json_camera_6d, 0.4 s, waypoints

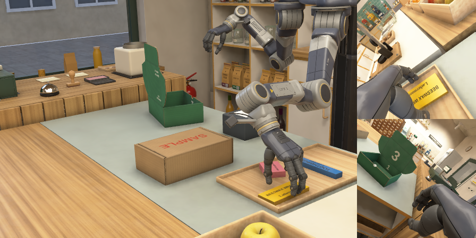R 167 -329 2214, -25 96 11, -82 -15 -55, 26, tips 15 27 124, 21 67 125, 4 67 126, -12 68 121, -27 70 109. L 262 166 1169, 7 96 26, -57 -17 80, 73, tips 15 -3 124, 24 -92 125, 6 -92 125, -10 -40 66, -21 -39 59. Base. Camera 1338, -5 -96 -28
{"right": {"position": [0.167, -0.329, 2.214], "rotation": [0.512, 0.223, -0.829, -0.822, -0.151, -0.549], "gripper": 0.026, "thumb": [0.015, 0.027, 0.124], "index": [0.021, 0.067, 0.125], "middle": [0.004, 0.067, 0.126], "ring": [-0.012, 0.068, 0.121], "little": [-0.027, 0.070, 0.109]}, "left": {"position": [0.262, 0.166, 1.169], "rotation": [-0.817, 0.206, -0.539, -0.572, -0.173, 0.802], "gripper": 0.073, "thumb": [0.015, -0.003, 0.124], "index": [0.024, -0.092, 0.125], "middle": [0.006, -0.092, 0.125], "ring": [-0.010, -0.040, 0.066], "little": [-0.021, -0.039, 0.059]}, "base": [0.000, 0.000, 0.000]}

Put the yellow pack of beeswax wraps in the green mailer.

{"right": {"position": [0.167, -0.329, 2.215], "rotation": [0.512, 0.224, -0.829, -0.822, -0.151, -0.549], "gripper": 0.026, "thumb": [0.015, 0.027, 0.124], "index": [0.021, 0.068, 0.125], "middle": [0.004, 0.067, 0.126], "ring": [-0.012, 0.068, 0.121], "little": [-0.027, 0.071, 0.109]}, "left": {"position": [0.263, 0.181, 1.174], "rotation": [-0.817, 0.204, -0.539, -0.574, -0.205, 0.793], "gripper": 0.070, "thumb": [0.015, -0.006, 0.124], "index": [0.024, -0.087, 0.125], "middle": [0.006, -0.088, 0.125], "ring": [-0.010, -0.041, 0.066], "little": [-0.021, -0.039, 0.060]}, "base": [0.000, 0.000, 0.000]}
